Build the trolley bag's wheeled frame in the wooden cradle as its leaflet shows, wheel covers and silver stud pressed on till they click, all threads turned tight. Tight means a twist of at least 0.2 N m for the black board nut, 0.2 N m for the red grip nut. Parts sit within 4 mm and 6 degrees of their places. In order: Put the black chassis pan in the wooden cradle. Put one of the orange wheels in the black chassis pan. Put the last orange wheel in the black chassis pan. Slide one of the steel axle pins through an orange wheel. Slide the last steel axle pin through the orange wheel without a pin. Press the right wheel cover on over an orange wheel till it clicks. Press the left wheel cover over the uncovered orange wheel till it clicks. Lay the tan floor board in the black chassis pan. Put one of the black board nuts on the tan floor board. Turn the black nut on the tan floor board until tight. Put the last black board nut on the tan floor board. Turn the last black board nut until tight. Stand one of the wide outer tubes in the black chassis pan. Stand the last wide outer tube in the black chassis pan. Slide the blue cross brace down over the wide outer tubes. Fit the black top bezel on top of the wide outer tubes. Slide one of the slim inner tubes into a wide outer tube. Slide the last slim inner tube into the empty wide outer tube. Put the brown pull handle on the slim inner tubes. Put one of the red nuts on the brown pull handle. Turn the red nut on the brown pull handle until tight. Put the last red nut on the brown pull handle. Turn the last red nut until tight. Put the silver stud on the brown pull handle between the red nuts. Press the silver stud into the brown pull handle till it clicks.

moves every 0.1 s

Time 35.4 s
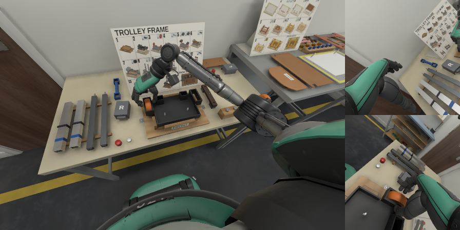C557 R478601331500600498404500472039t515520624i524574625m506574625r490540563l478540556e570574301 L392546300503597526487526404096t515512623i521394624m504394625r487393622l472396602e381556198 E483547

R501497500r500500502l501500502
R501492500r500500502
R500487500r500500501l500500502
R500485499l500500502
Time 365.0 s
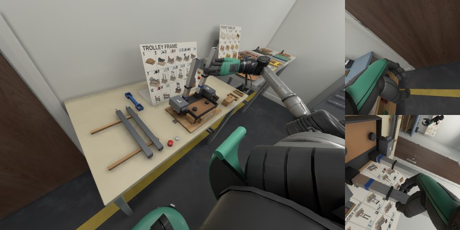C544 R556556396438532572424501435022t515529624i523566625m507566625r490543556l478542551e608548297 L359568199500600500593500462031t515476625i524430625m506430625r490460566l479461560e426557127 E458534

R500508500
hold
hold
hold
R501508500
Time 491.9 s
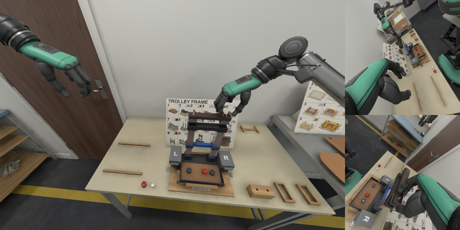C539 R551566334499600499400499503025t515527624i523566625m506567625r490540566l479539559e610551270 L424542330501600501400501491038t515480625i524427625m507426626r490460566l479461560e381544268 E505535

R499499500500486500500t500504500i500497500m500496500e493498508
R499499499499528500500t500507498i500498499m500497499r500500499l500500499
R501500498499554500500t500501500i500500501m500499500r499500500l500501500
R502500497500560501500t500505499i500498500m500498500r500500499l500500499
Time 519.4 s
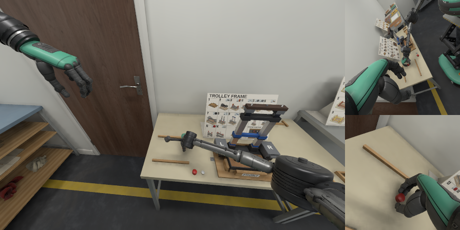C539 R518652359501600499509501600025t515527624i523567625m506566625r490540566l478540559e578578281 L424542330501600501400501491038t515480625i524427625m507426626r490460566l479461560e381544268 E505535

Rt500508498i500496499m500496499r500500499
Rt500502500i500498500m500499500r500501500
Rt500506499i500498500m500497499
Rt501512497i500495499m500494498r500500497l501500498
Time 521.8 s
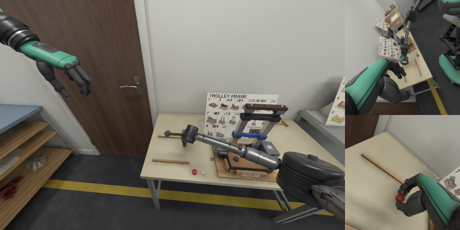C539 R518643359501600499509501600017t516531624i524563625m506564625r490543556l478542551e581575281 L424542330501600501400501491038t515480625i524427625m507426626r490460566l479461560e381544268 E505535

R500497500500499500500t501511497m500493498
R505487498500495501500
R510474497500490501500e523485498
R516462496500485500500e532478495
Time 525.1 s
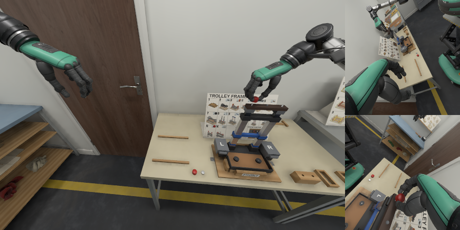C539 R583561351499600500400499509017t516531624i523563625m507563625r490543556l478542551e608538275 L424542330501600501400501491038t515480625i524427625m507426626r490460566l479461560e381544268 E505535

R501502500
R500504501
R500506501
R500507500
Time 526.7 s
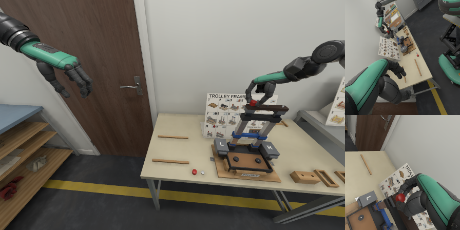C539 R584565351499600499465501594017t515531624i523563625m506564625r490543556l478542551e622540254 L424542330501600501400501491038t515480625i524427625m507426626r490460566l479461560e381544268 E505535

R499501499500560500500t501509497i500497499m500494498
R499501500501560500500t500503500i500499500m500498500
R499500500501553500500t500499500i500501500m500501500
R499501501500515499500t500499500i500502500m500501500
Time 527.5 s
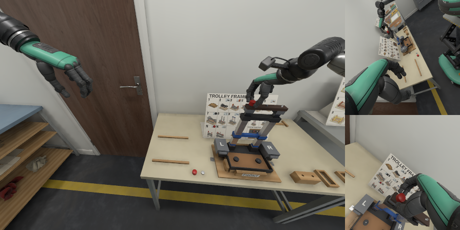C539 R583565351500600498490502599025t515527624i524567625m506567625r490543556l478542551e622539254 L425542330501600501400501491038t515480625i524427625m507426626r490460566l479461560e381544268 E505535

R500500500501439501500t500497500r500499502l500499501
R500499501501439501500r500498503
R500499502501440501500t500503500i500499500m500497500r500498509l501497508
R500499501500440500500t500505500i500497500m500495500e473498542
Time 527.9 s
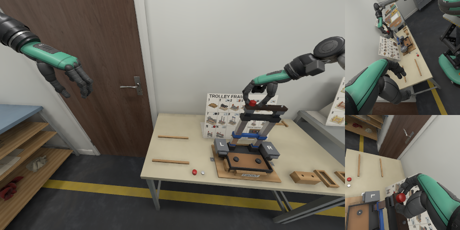C539 R584566351500600499419500559028t515525624i524568625m506569625r490541561l478540554e618542261 L425542330501600501400501491038t515480625i524427625m507426626r490460566l479461560e381544268 E505535

R499499500500447500500
R499498500500485500500t500503500i500497500m500496500r500500502
R499499500500528500500t500499500i500501500m500499500
R501499498500554500500t501510497i499497499m500495498r500500499l500501499
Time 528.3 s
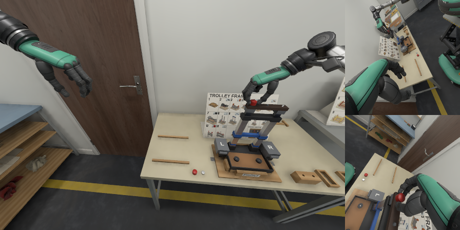C539 R584565351500600499407500538021t515529624i524565625m506564625r490540566l479539559e615541266 L424542329501600501400501491038t515480625i524427625m507426626r490460566l479461560e382544267 E505535

R501499497500560501500t502521493i499492498m500491496r500500497l501500498e526496457
R499499498500561501500t503524491i499489497m499489495l501500497
R498499500501561501500t503520493r500500497l501500497
R497499501501560500500t503519494i498489497r500500497
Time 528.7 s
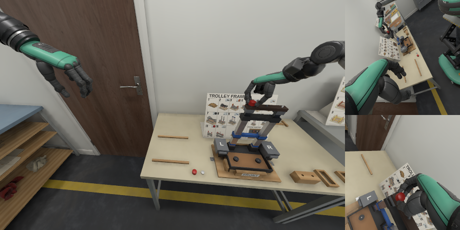C539 R584566351499600498465501594015t514533623i524565625m505562624r490540563l479539556e622539254 L424542330501600501400501491038t515480625i524427625m507426626r490460566l479461560e381544268 E505535

R498498501501560500500t503513496i498492498m500493498r500500498
R499498501500560500500t501505499i499498500m500498500r500500501l500500501
R500498501501557500500t500500499i500501500m500501500e485494528
R500498501501538499500t500499500i500501500m500502500
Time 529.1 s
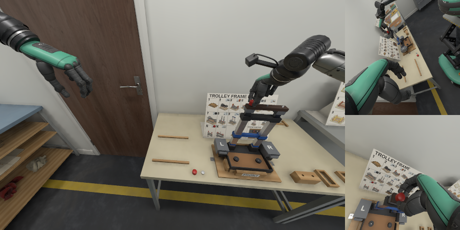C539 R583565351498600499543502590018t513532624i524566625m505563625r490540563l479539556e619538259 L424542330501600501400501491038t515480625i524427625m507426626r490460566l479461560e381544268 E505535

R499498500501517499500t501499500i500502500m500502500
R500499500t501498500i500502500m500503500
Rt501498500i500503500
Rt500498500i500501500
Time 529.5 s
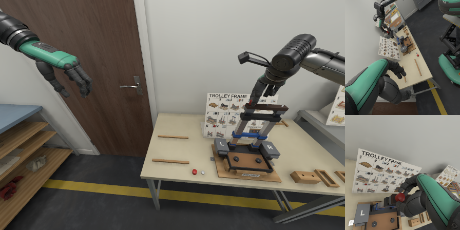C539 R583565351499600500556500583023t514530623i524569625m505566625r490540563l479539557e618537262 L424542330501600501400501491038t515480625i524427625m507426626r490460566l479461560e381544268 E505535

Rt500496500m501503500r500500502l500500501
Rl500500502
R500500500499488500500t501496501i500501500r500500502
R500500499499466500500l500500502
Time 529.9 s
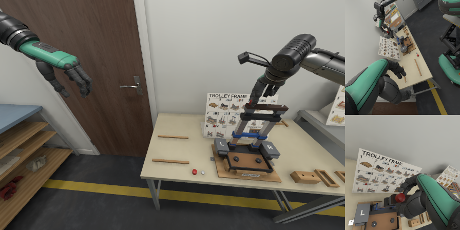C539 R583565351499600499552501585028t514526624i524569625m506569625r490540565l479539558e618537261 L425542330501600501400501491038t515480625i524427625m507426626r490460566l479461560e382544268 E505535

R501500498499448500500r500500501
R502499498500441500500
R501499499501440501500
R500499501501440501500e499502502
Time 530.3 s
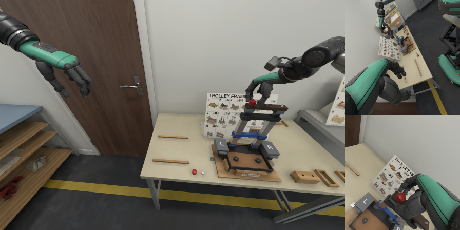C539 R583565351500600498479502598030t515524624i524570625m506569625r490540566l479539560e622539254 L424542330501600501400501491038t515480625i524427625m507426626r490460566l479461560e381544268 E505535

R501499501501440501500
R501499501501439501500
R500500500500439501500t500506500i500496500m500496500
R500500501500440501500
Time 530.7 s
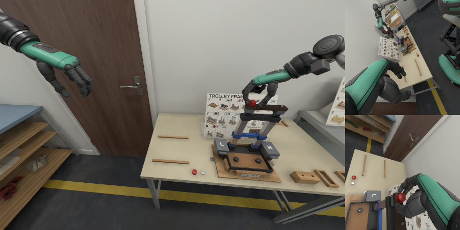C539 R584565351500600499413500550028t515525624i524569625m506568625r490540566l479539560e617541263 L425542330501600501400501491038t515480625i524427625m507426626r490460566l479461560e381544268 E505535

R499499500500465501500t500505500i500496500m500496500
R499500500500509500500t500502499i500499500m500499500e506499492
R500499498499544499500t501511497i499495499m500496499r500500498l500500498
R501499497500558500500t502519494i498491498m500492497r500500497l501500497
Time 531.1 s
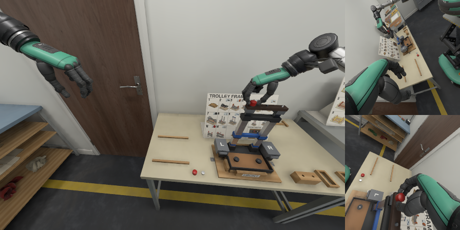C539 R584566351500600499412501547019t515531624i524565625m506565625r490540565l479539559e616541264 L424542330501600501400501491038t515480625i524427625m507426626r490460566l479461560e382544267 E505535

R500499498500560501500t503521493i498490497m500490496
R499499500501561500500i499489496r500500497l501501497
R498499501501560500500t503516495i499490497m499491497r500500497e508492484
R498499501501560500500t503514496i499492498m499492498r500500497l500500498
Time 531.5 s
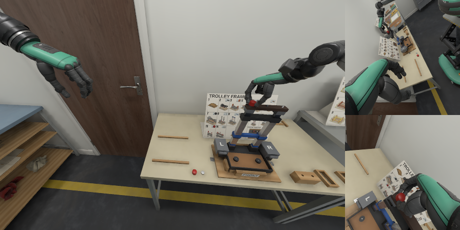C539 R584566351500600498474501597016t514533624i524564625m506564624r490540561l479540555e622539253 L424542330501600501400501491038t515480625i524427625m507426626r490460566l479461560e381544268 E505535

R499499500500560500500t501507498i499496499m500496499r500500499
R499499500500561500500t500501500i499500500m501500500r500500502l500500501
R499499500501537499500t500499500i500501500m501501500r500500502
R499499501501492499500t500499500i500502500m500502500
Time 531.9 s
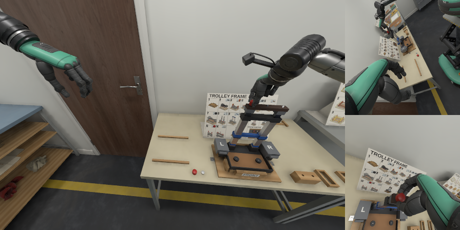C539 R583565351498600499545501589019t513531624i524565625m507565625r490540562l479540555e619538260 L425542330501600501400501491038t515480625i524427625m507426626r490460566l479461560e381544268 E505535

R501500500500456499500t501499500i500502500m500502500e511500479
R502500498500442500500t500498500i500503500m500503500
R502499498500440500500t500497500i500503500m500504500
R501499500500440501500i500501500
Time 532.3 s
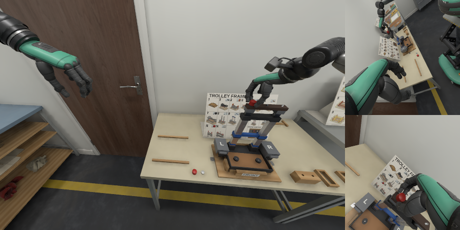C539 R583565351500600498479502598025t514529624i524569625m507568625r490540562l479540556e622538254 L424542330501600501400501491038t515480625i524427625m507426626r490460566l479461560e381544268 E505535

R500499502501440501500t501497500m500501500r500500501l500500501
R500499502501440501500t501497500r500500502l500500502
R500499501501440501500t501503500i500496500m500495500r500500504l500499504
R500499500500440501500i500496500e469495545
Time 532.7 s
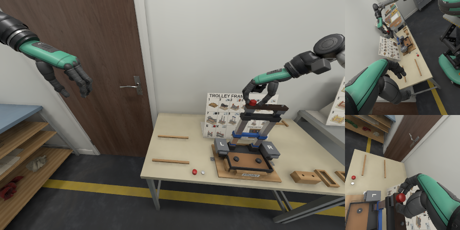C539 R584565351500600499414500550027t515526624i524568625m507568625r491540564l479539558e617541263 L424542330501600501400501491038t515480625i524427625m507426626r490460566l479461560e381544268 E505535

Ri500495500m500495500
R499499500500508500500t500503499i499498499m499498499
R500500499499545499500t501512497i499494499m499495498r500500498l500501498
R501499497500559500500t503521493i498491497m499491496r500500497l501500497
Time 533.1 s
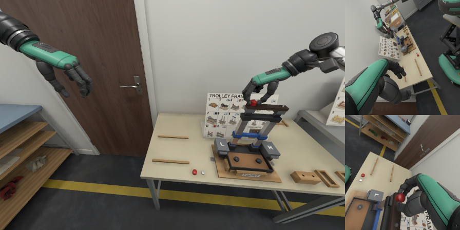C539 R584565351500600499411501547018t514531624i524564625m506564625r491540566l479539559e617540264 L424542330501600501400501491038t515480625i524427625m507426626r490460566l479461560e382544267 E505535

R500499497500560501500t503521493i498490497l501501497
R499499499501560501500t503519494m500491497r500500497l501501497
R498499501500560500500t503516495m500492497r500500497e507492485
R498499501500560500500t503514496i499491498m500493498l500500498
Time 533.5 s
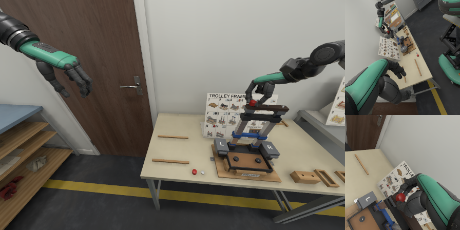C539 R584565351499600498474501597016t514532624i523564625m506563624r491540562l479540555e622539253 L425542330501600501400501491038t515480625i524427625m507426626r490460566l479461560e381544268 E505535

R499499501500561500500t501508498i500496499m500496499
R499500501501561499500t500501500i499500500m500500499r500500502l500500501
R500499501501548499500t500499500i499501500m500501500r500500502e486495526
R500499501500526499500i500502500m500502500
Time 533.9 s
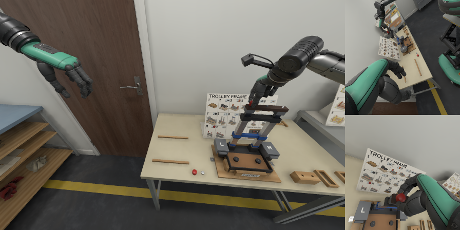C539 R583565351498600500550501587019t513530624i523565625m506565625r491540562l479540556e619537260 L425542330501600501400501491038t515480625i524427625m507426626r490460566l479461560e381544268 E505535

Rt501499500i500502500m500502500
Rt501498500i500503500m500503500
Rt500497500i500503500m500503500
Rt500496500r500500501l500500501
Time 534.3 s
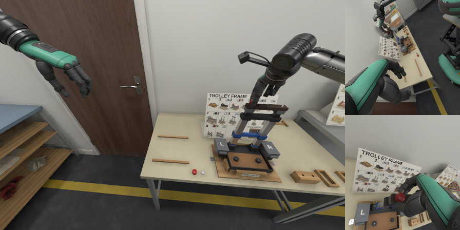C539 R583565351499600499556501583025t514528624i523568625m506568625r491540563l479540556e618536262 L424542330501600501400501491038t515480625i524427625m507426626r490460566l479461560e381544268 E505535

Rt501496500r500500502l500500502
R499500500m500501500
R499500500500486500500r499500502l500500502
R499500499500463500500t500499500
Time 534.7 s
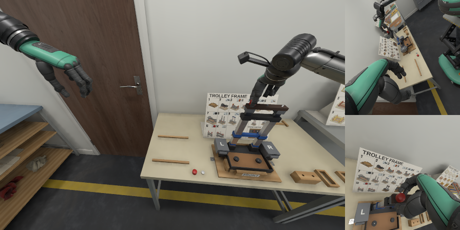C539 R583565351499600499551501586029t515525624i523569625m506569625r490540565l479540558e619536261 L425542330501600501400501491038t515480625i524427625m507426626r490460566l479461560e382544268 E505535

R501500499500446500500i500501500
R501499499500441500500r500500501l500499501
R501499499501440500500e505502489
R501499500501440501500
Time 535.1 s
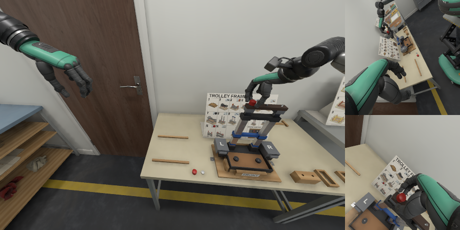C539 R583565351500600498477502597031t515524624i523570625m506569625r490540566l478539559e622538254 L424542330501600501400501491038t515480625i524427625m507426626r490460566l479461560e381544268 E505535

R501499501501440501500
R500500501500440501500i500499500
R500500501500440501500t500504500i500495500m501496500
R500499501500440501500
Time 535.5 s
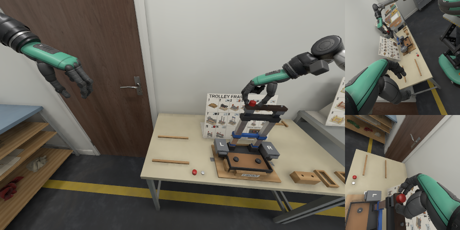C539 R583566352500600499413501549029t515525624i523568625m506568625r490540566l478539560e617540264 L425542330501600501400501491038t515480625i524427625m507426626r490460566l479461560e381544268 E505535

R499499500500468501500t500504500i500495500m500496500
R499499499500513500500t500503500i500497500m500497500e509498489
R501500498500547499500t501504499i500497499r500500499
R501499497500559500500t501513496i499494498m500495498r500500497l501500498
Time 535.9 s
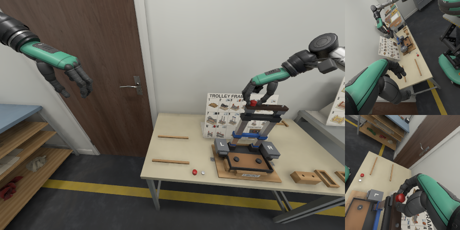C539 R584565351500600499412501548020t515529624i524564625m506564625r490540566l478539560e617540263 L424542330501600501400501491038t515480625i524427625m507426626r490460566l479461560e382544267 E505535

R500499498500560501500t503521493i499490496m499491496
R499499500501560501500r500500497l501501497
R498499501501560500500i498489497r500500497
R498499501501560500500t503517495i498490498l500500498e500491500
